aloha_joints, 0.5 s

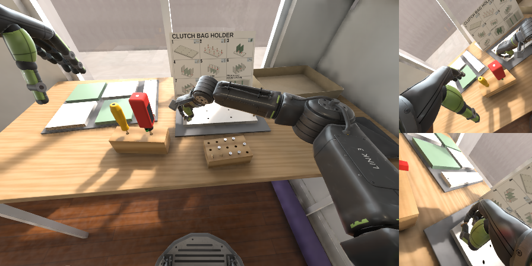R joints 86 14 -89 80 62 -55 38, 578 64 34, 6 5 -100, 81 58 8, 0, tips 17 36 106, 19 54 107, 7 45 64, -10 42 57, -22 41 52. L joints 139 67 -92 116 98 -96 50, 381 281 306, 0 0 -100, -100 0 0, 96, tips 15 12 123, 21 -106 124, 4 -106 125, -13 -107 122, -28 -104 102. Torso joints 286. Base. Head 0 47. Camera 100 2 455, 68 0 -73, 0 -100 0
[2.428, 1.167, -1.605, 2.025, 1.717, -1.677, 0.866, 1.00, 0.015, 0.012, 0.123, 0.021, -0.106, 0.124, 0.004, -0.106, 0.125, -0.013, -0.107, 0.122, -0.028, -0.104, 0.102, 1.502, 0.250, -1.549, 1.401, 1.082, -0.955, 0.670, 0.00, 0.017, 0.036, 0.106, 0.019, 0.054, 0.107, 0.007, 0.045, 0.064, -0.010, 0.042, 0.057, -0.022, 0.041, 0.052, 0.286, 0.000, 0.000, 0.000, 0.001, 0.823]

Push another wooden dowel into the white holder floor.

[2.426, 1.166, -1.607, 2.021, 1.715, -1.676, 0.862, 1.00, 0.015, 0.012, 0.123, 0.021, -0.106, 0.124, 0.004, -0.106, 0.125, -0.013, -0.107, 0.122, -0.028, -0.104, 0.102, 1.466, 0.247, -1.564, 1.390, 1.050, -0.930, 0.677, 0.00, 0.022, 0.061, 0.089, 0.025, 0.031, 0.089, 0.007, 0.045, 0.063, -0.010, 0.043, 0.056, -0.021, 0.042, 0.051, 0.286, 0.000, 0.000, 0.000, -0.001, 0.822]
